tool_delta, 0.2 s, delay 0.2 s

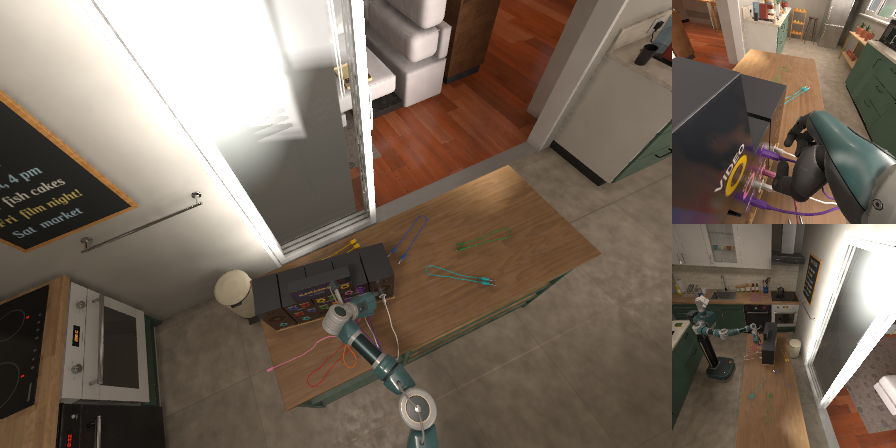R -59 1126 375, -10 88 47, 98 0 21, 12, tips 15 28 106, 17 65 108, 6 45 65, -10 43 58, -22 41 52. Base. Camera 2213, -12 84 53, 99 14 0

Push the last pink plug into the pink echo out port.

R479502463500500500501t502499500i500501499m500499508r500497507l501497506 B500500500
